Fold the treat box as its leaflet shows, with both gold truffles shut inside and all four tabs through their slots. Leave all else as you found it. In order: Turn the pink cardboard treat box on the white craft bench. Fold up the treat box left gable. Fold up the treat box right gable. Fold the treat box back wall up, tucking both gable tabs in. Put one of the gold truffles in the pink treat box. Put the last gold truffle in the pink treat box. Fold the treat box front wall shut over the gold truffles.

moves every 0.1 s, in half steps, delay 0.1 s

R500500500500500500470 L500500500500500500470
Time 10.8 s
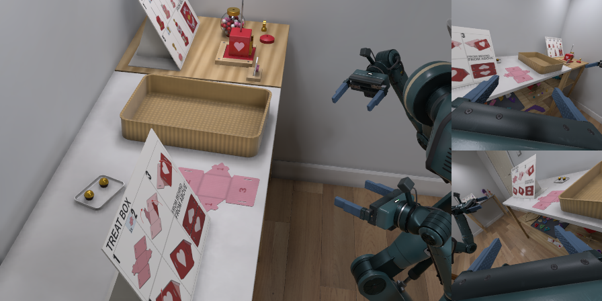C535 R602747671441530425427521565110e678789697 L583737555429514569571511570110e660795519

R480496487500492500500 L509488505491504495500
R449492468501480498500 L524472514476510489500
R422486451501470498500 L534462519466514481500
R407480437504464498500 L540462521462514477500
R404476432507462498500 L540466521462514477500e420392430
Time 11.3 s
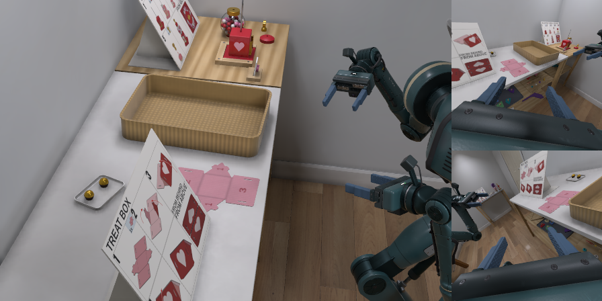C535 R589745663455531416417521552080e667785708 L589731559437533570577516562080e650785509

R411474432508462496500 L539472525465512480500e438384436
R424472438508464496500 L534480524469510481500e455390447
R444474451508474499500 L527488521477508484500e470414466
R460478463508480499500 L520494520484506488500e478436483
R465478467507482498500 L517496521485506490500e477444490
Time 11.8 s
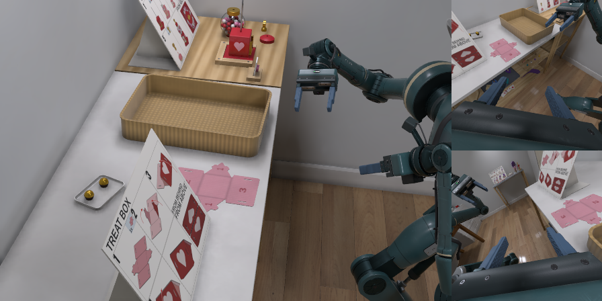C535 R569738647484539409406521525080e634762725 L597725565451562561585518550080e634757493

R464478469507482498500e429456490 L515496520485504490500e475444496
R466476468508482499500e419478467 L515498522484504488500e476444499
R470470466511482499500 L515504530484504488500e476442504
R474468465514482498500 L515510532483504489500e475444509
R474468465516480500500 L516510535485504490500e476446511
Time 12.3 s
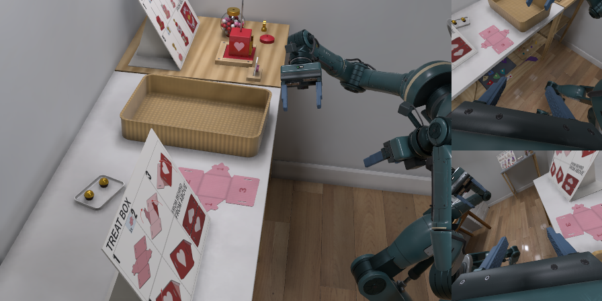C535 R561732638501547412403522510080e614750720 L602725571460575552588515544080e628741492

R474466465518480499500 L513512538484504488500e474444517
R480456464530478501500 L514524554484504485500e470440525
R486446466543478503500 L511538570484504485500e457454548
R497458488551490507500e447400448 L503552577486502486500e448480563
R508486519555506511500e490406503 L493562576490500487500
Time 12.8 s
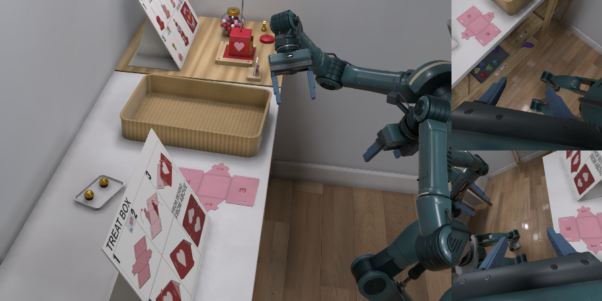C535 R556721629518570431402521496080e590737701 L605733586473587541591510539080e619727499

R517524556551522512500e534428554 L484566572496500492500
R522558581544534512500e564456586 L476572565504498495500
R527584595535542510500e583484596 L468576556510496497500
R529592596528544507500 L461574546513496500500
R531588590519540505500 L458566531514496501500
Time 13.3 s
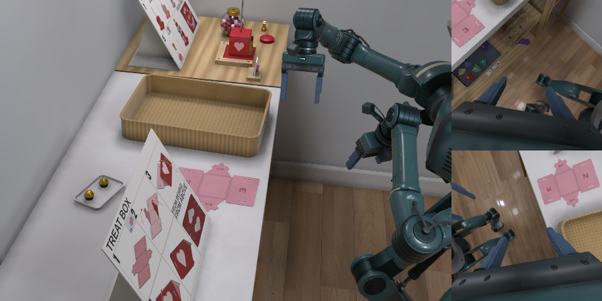C535 R561734647496594465405507529080e600722714 L599752603478589540591504541080e611734513

R530584582513536503500 L461556517516496502500
R527570569509530502500 L465544508513496503500
R522552550507522501500 L475532503510496503500
R516538538504516501500 L479526501509496502500
R513528528503512500500 L483522499507496501500
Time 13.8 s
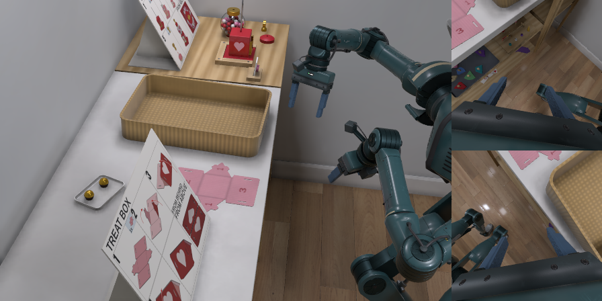C535 R568752666486596478417501555080e622725730 L590764607475583549590501544080e614746512

R508518516 L487514500
R502506507500502500500
R499500502
hold
hold
hold
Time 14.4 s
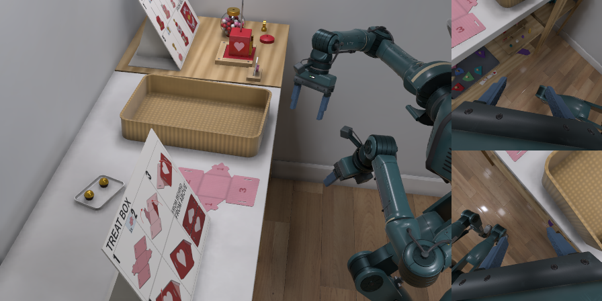C535 R569755669485597479419500559080e628725732 L588767607474582551589500546080e616749511

B501499502
B504495508
B509489517
B514483528
B520478538
B524473545
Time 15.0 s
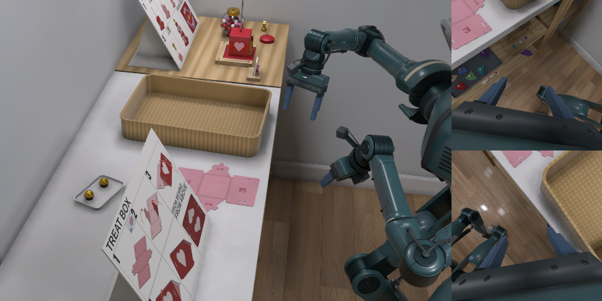C535 R562755667485596478417500555080e618725733 L583767606471582549587500550080e616749511

B527470551
B529468555
B530466557
B530466557
B529469554
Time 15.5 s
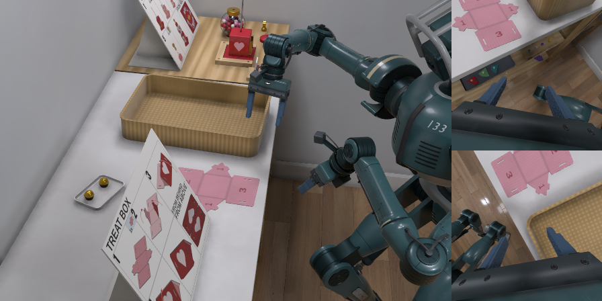C535 R534755655490597476407500538080e576725730 L567767599462582543575500566080e617749513

B526471550
B523475544
B519479536
B514484527
B508490517
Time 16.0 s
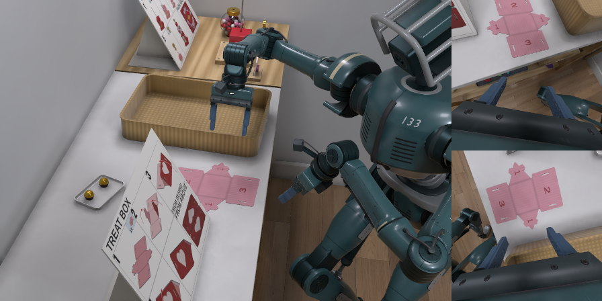C535 R511755639495597474402500521080e538725721 L553767590455582536562500578080e618749514

hold
hold
hold
hold
hold
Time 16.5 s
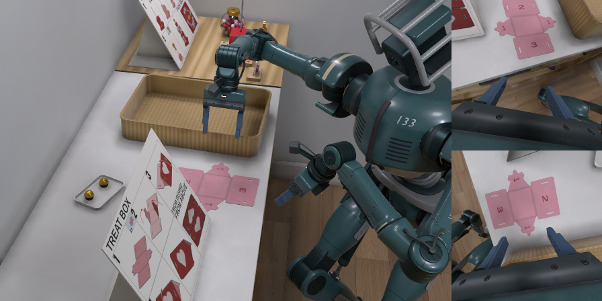C535 R508755636495597474402500518080e533725719 L551767588454582534560500580080e618749514

R502536501512500497484
R506572502524500496500
R506590502531500494500
R506590502529500495500
R504580501522500497500
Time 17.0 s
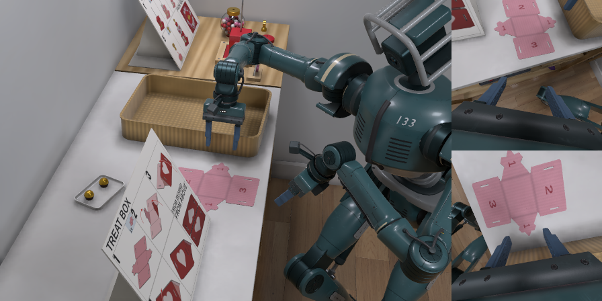C535 R508768637498599488402501518064e529727714 L551767588454582534560500580080e618749514

R502562501514498498500
R502542501
R500528500
R500516500
hold
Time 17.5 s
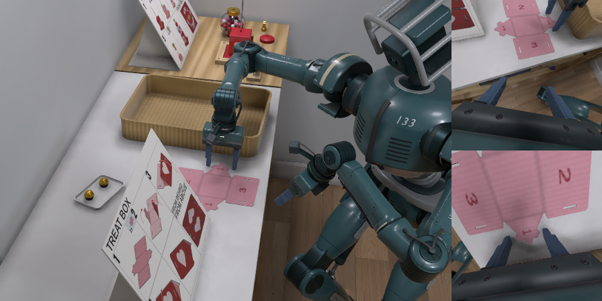C535 R509783637500600500401500517064e526731710 L551767588454582534560500580080e618749514

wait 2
R499504502
R497506500498500499500
hold
R497508500
hold
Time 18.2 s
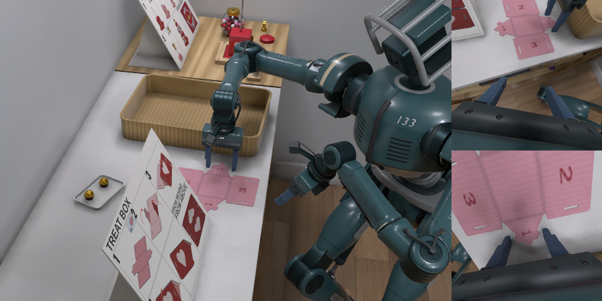C535 R509784637501600499401501517064e526731710 L551767588454582534560500580080e618749514

hold
hold
R497508500500500500485
hold
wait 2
R502502501 L496502502500500500495
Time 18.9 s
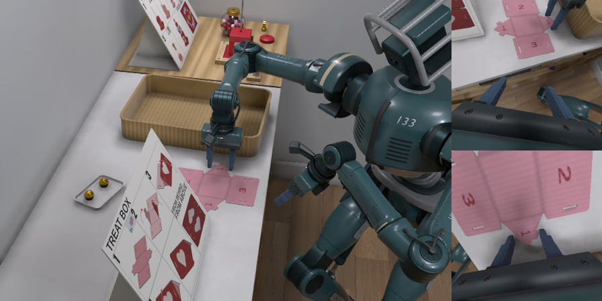C535 R508784637501600499401501517051e526732710 L551767588454582534560500580080e618749514

R502490501 L493504505
R500476500500494500500 L492506507
R497464498500482500500 L492506507
R497470495500472500500 L493506505
R498486496500478500500 L495502503
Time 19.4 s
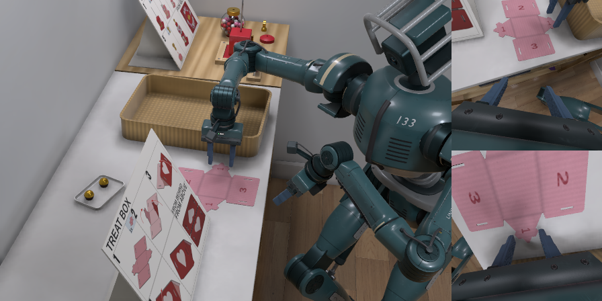C535 R508779637501600499401501511049e526731710 L549768589454582534560500580075e617750515

L499500502
R500500500500498500500
hold
hold
R502510501500512500516
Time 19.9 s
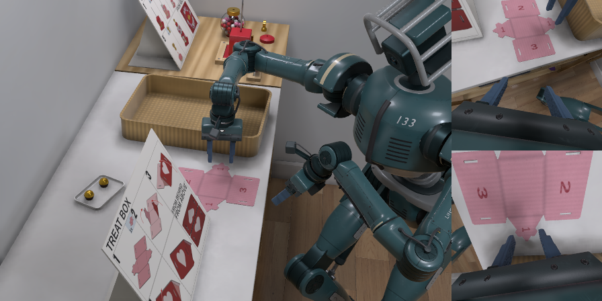C535 R508778636501600499400501501049e525731709 L549768590454582534560500580075e617750516

R503520502500522500500
R503524505500522500500
R503524505500516500500
R502520501500508500500
R500516500
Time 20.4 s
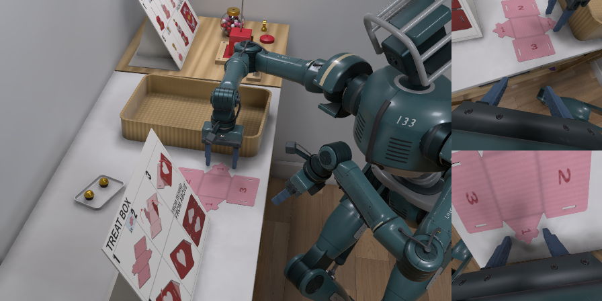C535 R509783637501600499401501516065e526731711 L549768590454582534560500580075e617750516

hold
R500504500
hold
hold
R500504500500500500483
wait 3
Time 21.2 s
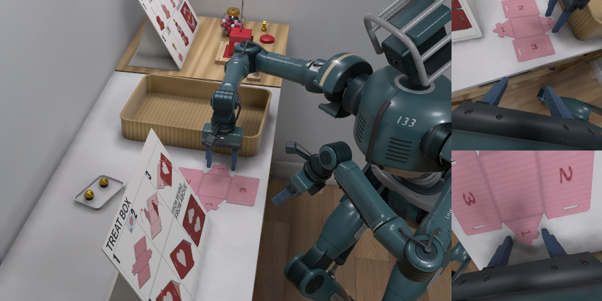C535 R509784637501600500401501516055e526732711 L549768590454582534560500580075e617750516

hold
hold
R501504498500494500500 L502504501
R501504498500484500500 L503510502500498500500
R501504496500474500500 L503514505
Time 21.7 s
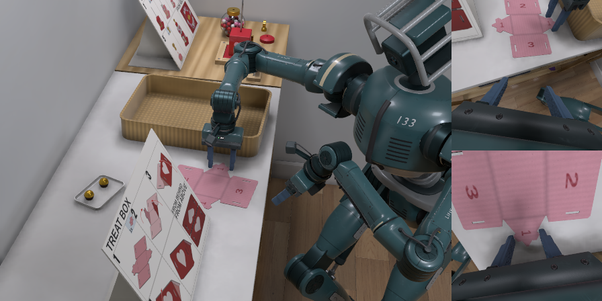C535 R509784637501600500401501515051e526732710 L549768590454582534560500580075e617750516

R501504493500466500500 L505516507500498500500
R502504491500462500500 L506516505500498500500
R501504488500460500500 L505514504500498500500
R502504484500456500500 L505512504500498500500
R502504481500454500500 L502510504500498500500
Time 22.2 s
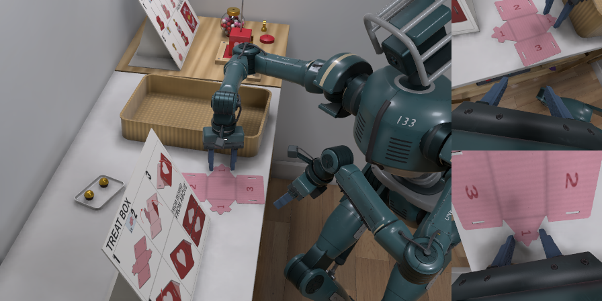C535 R509784635501600500401501484051e525733709 L551772591454582533558500581075e618752516

R505504478500454500500 L503510502
R507504475500454500500 L503508502500498500500
R507504472500454500500 L503508502
R507504472500456500500 L503508502
R509504472500460500500 L503508502
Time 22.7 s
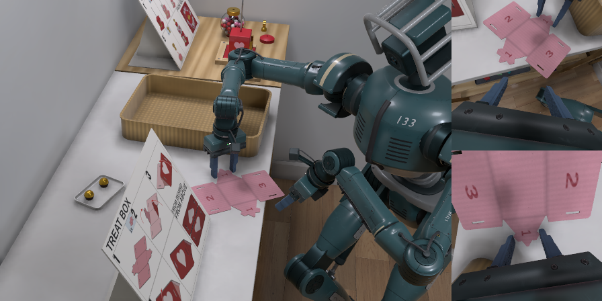C535 R511784629501600501417501444051e522735703 L552775592453582532557500582075e618754516

R509504472500462500500 L502508501500498500500
R509504472500466500500 L503508502
R510504475500470500500 L503508502
R506504482500478500500e493498487 L502506501
R503504492
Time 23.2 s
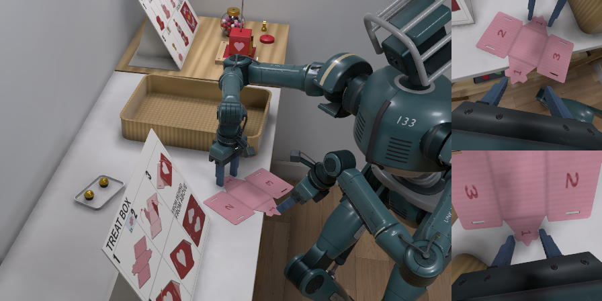C535 R513784622501600501441501420051e518737696 L552777593453582532556501583075e619755517

hold
hold
hold
R505504497 L495508483500510500500
R509504492 L492518468500520500500
R513504487 L487526474503518500500
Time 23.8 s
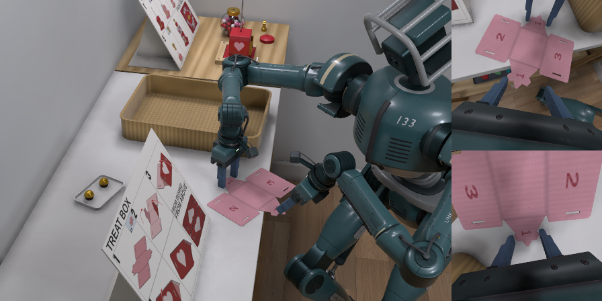C535 R514784621501600501444501417051e518736695 L552778592454582533559501581075e620755516

R513504490 L485530493501512498500
R508504493 L486528504
L489520507
R501504498 L495510506
hold
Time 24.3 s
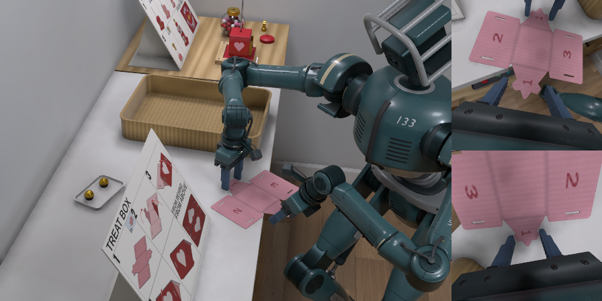C535 R516784619501600501444501417051e517737693 L549785589458582538566500575075e622757516

hold
hold
R500500500
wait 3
R499500502500500500515 L500500500500500500478
hold
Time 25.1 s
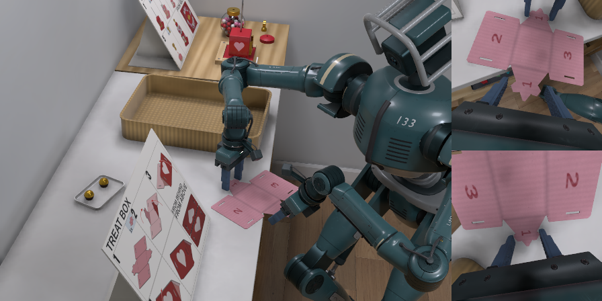C535 R517784619501600501444501417051e517737693 L549785589457582538566500575075e622758516

hold
R498500499
hold
hold
hold
R503498500490500487500 L500492500
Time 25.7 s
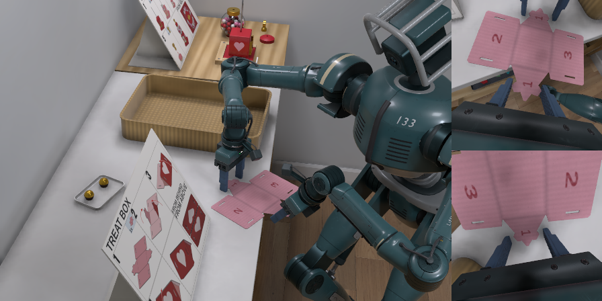C535 R516784619501600501444501417066e517737693 L549785589457582538566500575057e622758516

R503494500479502471500 L503482502500498500500
R503490500473502463500 L505478507499494502500
R504488498471502459500 L508478509500490500500
R504486498471502462500 L509478512502490501500
R501488498474502465500 L509482512500490500500
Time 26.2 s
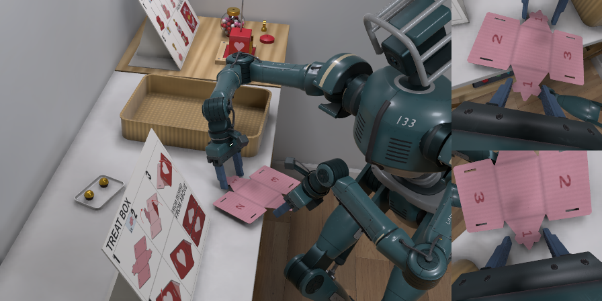C535 R517781618529594480443500418066e520736701 L550780591455582536562500578057e620756516

R502490501478502470500 L507490508500494500500
R500492500483502476500
R500496500491502488500 L500500500
hold
hold
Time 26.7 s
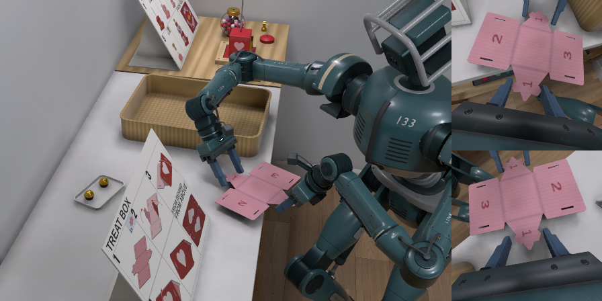C535 R517779618546582466441500419066e523737705 L551778592454582534559500580057e619756516

R502502497
R501502496500500500482
hold
hold
hold
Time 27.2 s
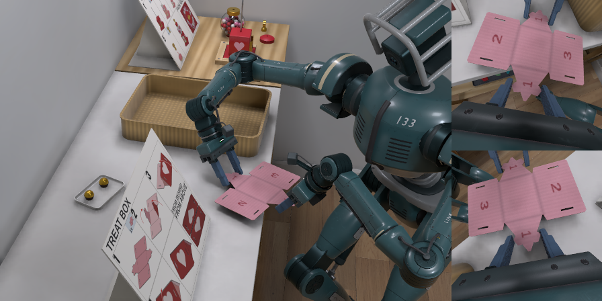C535 R517780618546582466441500419051e523737705 L551778592454582534560500580057e619756516

hold
hold
R501500498500500500496
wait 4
R500496500512500514500
R499490502522500530500
R500486500527500537500
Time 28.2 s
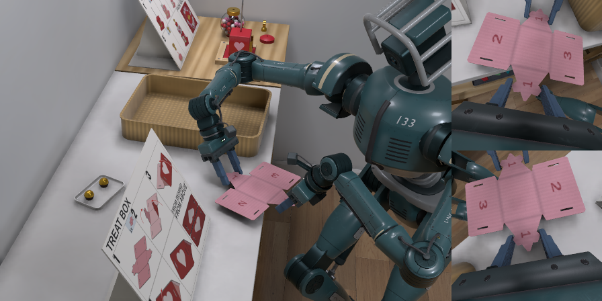C535 R517779618540587471441500419051e523737704 L551778592454582534559500580057e619756516

R503486500527500537500
R503488500524500534500
R504490498521498529500
R508486493512498514500
R516480490500498500500
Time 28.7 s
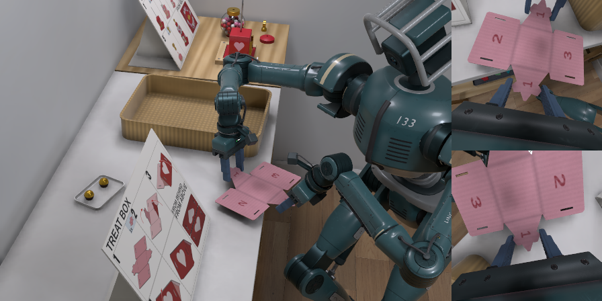C535 R518775618511599492441500419051e518735696 L551778592454582534559500580057e619755516

R525480484485500478500
R532482479473500461500
R533488478467498454500
R533494478466498456500 L499500502498498499500
R530500478471500459500e513508523 L500496500488498486500
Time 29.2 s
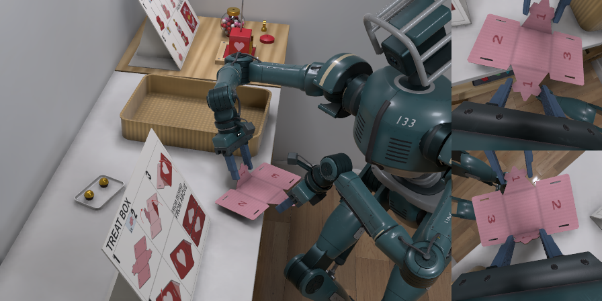C535 R524771613536590474442500419052e519736698 L551778592454582534560500580057e619756516

R526506480476500466500 L498490499478498470500
R521510483485500478500 L497486500473498463500
R515510491491500488490 L497486500471498462500
R509504495497500495500 L499488502473498466500
L496488502477498471500
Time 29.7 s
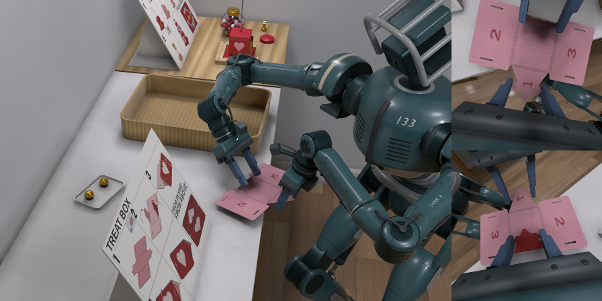C535 R530773609554575461441500419051e521738702 L551775592480597515559500581057e605745524

L491482505
L484478510500500500500
L476478517515500520500
L470480522527500537500
L466484524533500546500
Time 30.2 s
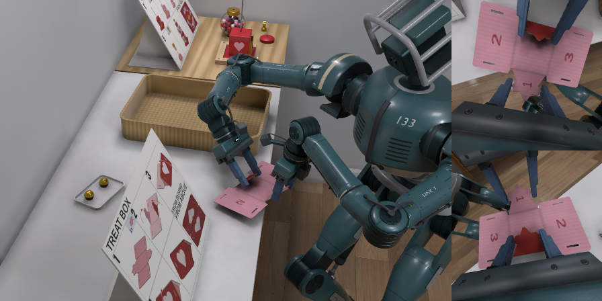C535 R530773609554574461441500419051e522738702 L547771595480597514559500581057e598739530

L466490524533500546500
L467500522529500541500
L471506521525500533500
L478508515518500522500
L487508510509500512500
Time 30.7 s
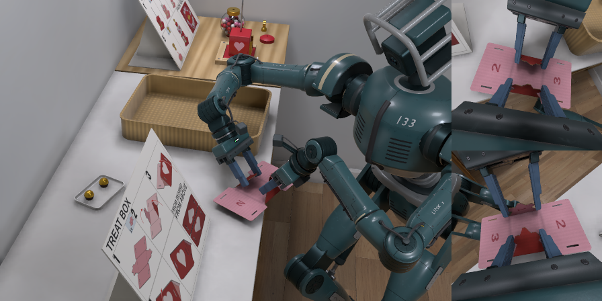C535 R530773609554574461441500419051e522738702 L539770601449577537559500581057e608751523

L493506505503500505500
L500500500
L509492492498500496500
L520490485495500493500
L525492481492500491500
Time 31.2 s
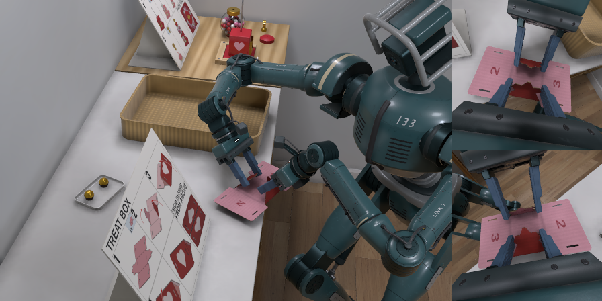C535 R530772608554574461441500419051e522738702 L539769601447575539559500581057e610754523

L526494480493500489500
L525500481493500489500
R499500502500500500514 L521504483492500491500
L513504490495500493500
hold
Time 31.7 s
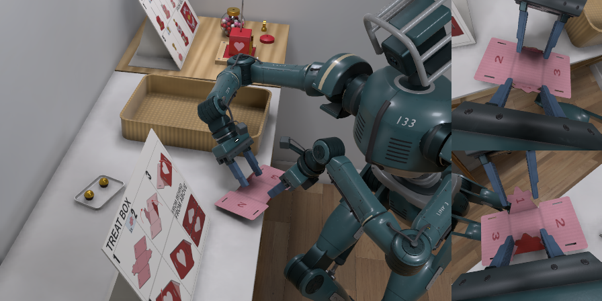C535 R530773609554574461441500419059e522738702 L546769596453582534559500581057e611750520

hold
hold
hold
hold
hold
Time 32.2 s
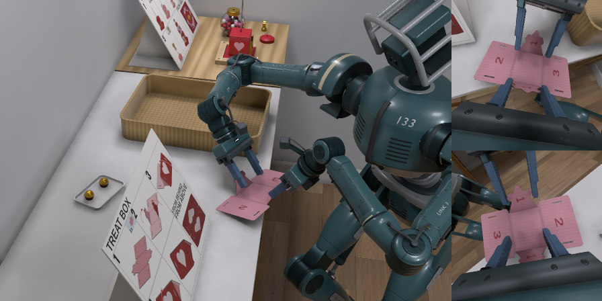C535 R530773609554574461441500419065e522738702 L546769596454582534559500581057e611750520

R482476514
R465452526502502501484 L499500502500496500500
R456452524506516505500 L493498509500484500500
R456468514514530508500 L486498517500472500500
R459484506518540509500 L484500520499464502500
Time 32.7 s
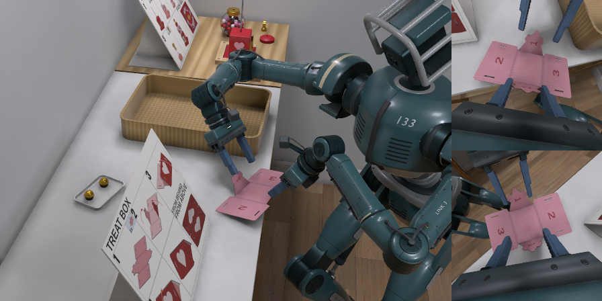C535 R523764613549577459435501424065e522735704 L545769597451582530552500585057e610750521

R466494501520544510500 L484500520499462502500
R470500499520546510500 L483500522500462500500
R468500498519544512500 L481500521500464500500
R468498498519544512500 L481500521500464500500
R470498499518544509500 L480500520500464500500
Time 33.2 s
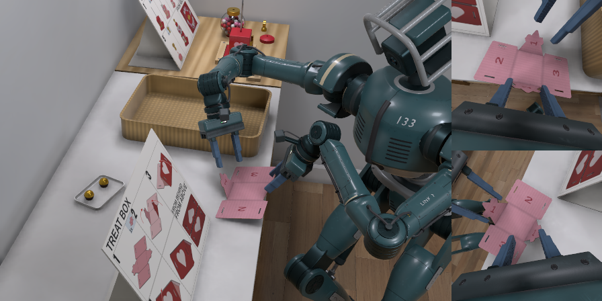C535 R513763613524588460410505457049e522732705 L540769603444582511520500598057e600749531

R472498501518544509500 L480506522499464502500
R473498502517540511500 L481514521499468502500e471490546
R478498503514532508500 L490522513500480500500e485486519
R484500500511522506500 L496526505e497492500
R492500501505512504500 L500518500
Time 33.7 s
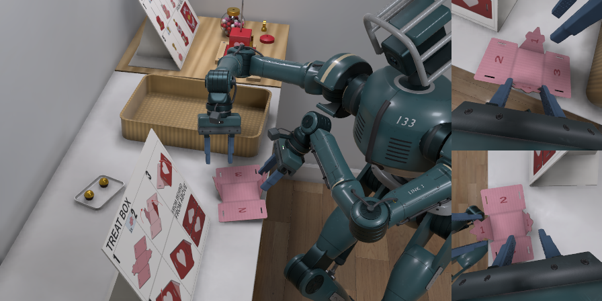C535 R506763613504595469400501491049e520731701 L536773607443582496494500600057e593746542

L500506500500500500500
hold
L500500500
hold
hold
R506534489500498500487
